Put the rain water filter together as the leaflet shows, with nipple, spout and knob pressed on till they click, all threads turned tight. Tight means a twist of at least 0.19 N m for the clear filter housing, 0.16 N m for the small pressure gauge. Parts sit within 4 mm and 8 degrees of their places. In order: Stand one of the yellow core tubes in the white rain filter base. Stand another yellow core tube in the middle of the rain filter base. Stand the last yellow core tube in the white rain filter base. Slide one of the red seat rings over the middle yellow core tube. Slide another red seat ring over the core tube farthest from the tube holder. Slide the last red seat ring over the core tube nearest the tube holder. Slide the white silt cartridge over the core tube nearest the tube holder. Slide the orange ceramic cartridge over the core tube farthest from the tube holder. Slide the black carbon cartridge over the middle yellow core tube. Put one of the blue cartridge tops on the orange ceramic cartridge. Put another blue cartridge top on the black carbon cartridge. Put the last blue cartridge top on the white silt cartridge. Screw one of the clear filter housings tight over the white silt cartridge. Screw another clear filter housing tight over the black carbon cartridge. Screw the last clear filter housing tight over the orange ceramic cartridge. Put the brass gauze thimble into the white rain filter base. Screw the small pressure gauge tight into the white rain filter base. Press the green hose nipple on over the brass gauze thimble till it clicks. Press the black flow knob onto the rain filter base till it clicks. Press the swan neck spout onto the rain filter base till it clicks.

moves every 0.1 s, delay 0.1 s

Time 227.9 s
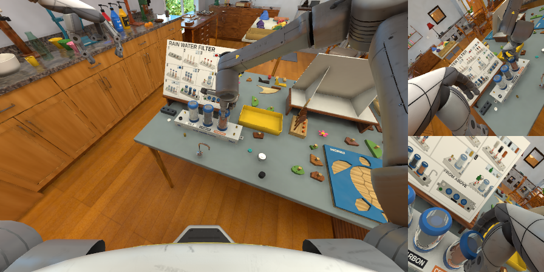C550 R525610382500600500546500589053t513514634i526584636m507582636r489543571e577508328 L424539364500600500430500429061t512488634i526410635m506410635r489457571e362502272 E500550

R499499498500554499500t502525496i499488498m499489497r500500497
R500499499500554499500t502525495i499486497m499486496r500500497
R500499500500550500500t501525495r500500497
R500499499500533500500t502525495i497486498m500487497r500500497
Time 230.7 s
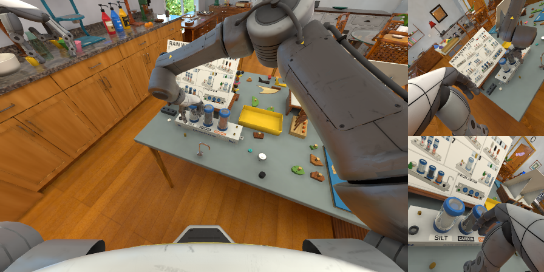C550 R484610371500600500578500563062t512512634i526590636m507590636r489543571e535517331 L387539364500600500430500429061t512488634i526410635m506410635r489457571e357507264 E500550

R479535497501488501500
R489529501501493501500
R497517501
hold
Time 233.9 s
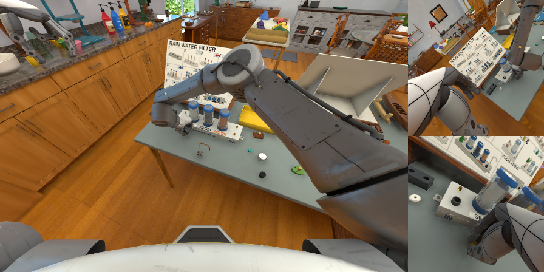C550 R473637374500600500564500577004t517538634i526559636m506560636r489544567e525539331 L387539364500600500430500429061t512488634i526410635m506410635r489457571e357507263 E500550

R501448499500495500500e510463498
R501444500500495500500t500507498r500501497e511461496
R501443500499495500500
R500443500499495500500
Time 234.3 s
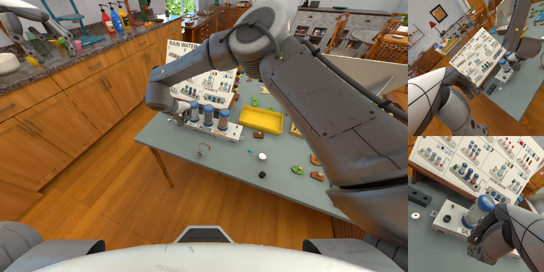C550 R473615374500600501559500581004t517538634i526558636m507560636r489544564e529522330 L387539364500600500430500429061t512488634i526410635m506410635r489457571e357507263 E500550

R500443501500495500500t500507498r500501499
R500444502500494500500
R500444502500494500500
R500444503500494500500
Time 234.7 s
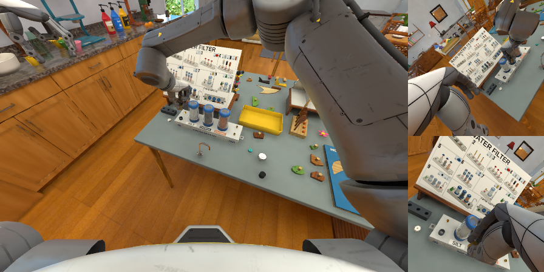C550 R473591375499600500551500586004t517538634i526558636m507560636r489545562e535507327 L387539364500600500430500429061t512488634i526410635m506410635r489457571e357507264 E500550

R500444504500494500500t500507498
R500445505500493500500t500507498
R499445506500493500500t500507498
R498445507500493500500t500507498
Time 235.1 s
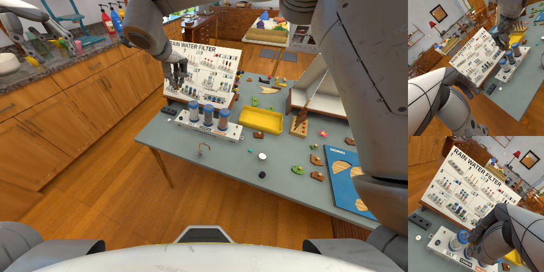C550 R472567378500600500543500590004t517538634i526558636m507560636r489545562e540496323 L387539364500600500430500429061t512488634i526410635m506410635r489457571e357507264 E500550

R498445510500494500500t500507498
R497447514500494500500t500507498
R496454518500493500500t500507498
R493483524500493500500t500507498m500495498
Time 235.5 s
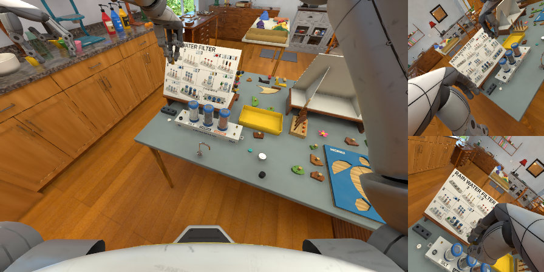C550 R470544383500600500534500594004t517539634i526558636m507560636r489545562e541490319 L387539364500600500430500429061t512488634i526410635m506410635r489457571e357507264 E500550

R492517527501493500500t500507498
R494541524501493500500t500507498
R497552516501494501500t500507498
R499556509501494501500t499507498
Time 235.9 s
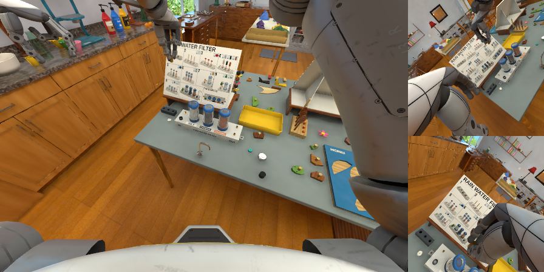C550 R467552394501600499524501597004t517538634i526558636m507560636r489545562e537496322 L387539365500600500430500429061t512488634i526410635m506410635r489457571e357507264 E500550

R500556506501493500500t499507498
R499555504500493500500t499507498
R499555503500494501500t499507498
R500555503501494501500t499507498e498528510
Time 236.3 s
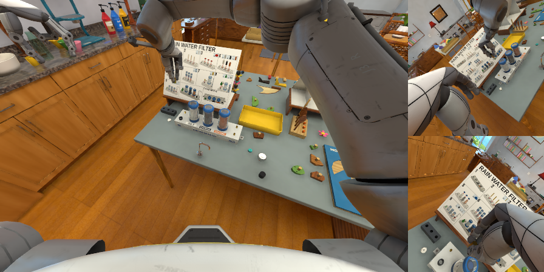C550 R466576397501600499514501599004t517538634i526558636m507560636r489545562e538508328 L387539364500600500430500429061t512488634i526410635m506410635r489457571e357507263 E500550

R501555502501494500500t499507498
R501554500500495500500t499507498i499498499
R501554500500495501500t499507498
R501554500501495501500t499507498
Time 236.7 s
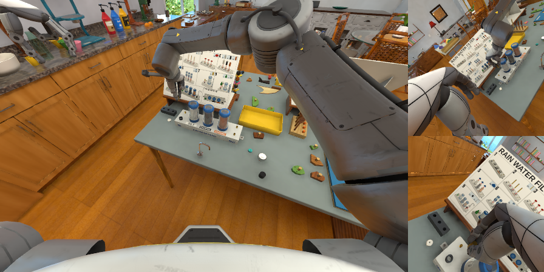C550 R466601398501600499506500600004t517538634i525558636m507560636r489545562e538520332 L387539364500600500430500429061t512488634i526410635m506410635r489457571e357507263 E500550

R501553500501495500500t499507498
R501546499t499507498
R501536498t499507498
R501519498500499501500t499507498
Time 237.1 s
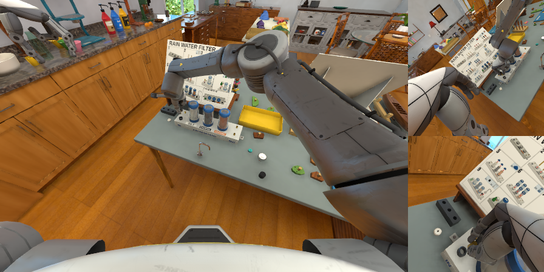C550 R466622398501600500500500600004t517538634i525558635m507560636r489545562e536533334 L387539364500600500430500429061t512488634i526410635m506410635r489457571e357507263 E500550

R501506498t499507498
Rt499507498m500495497
Rt499507498
Rt499507498
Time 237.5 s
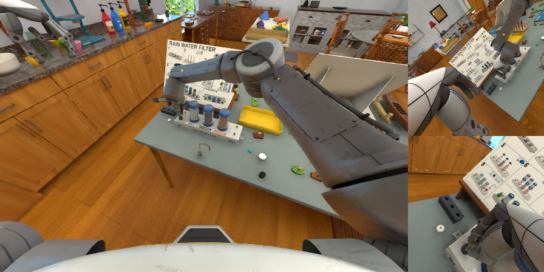C550 R466626398500600500500500600004t517538634i525558635m507560636r489545562e535537334 L387539364500600500430500429061t512488634i526410635m506410635r489457571e357507263 E500550

Rt499507498
R501500500500500497500t499507498
R500501501498500493500t499507498i500498499
R498503501496500489500t499507498
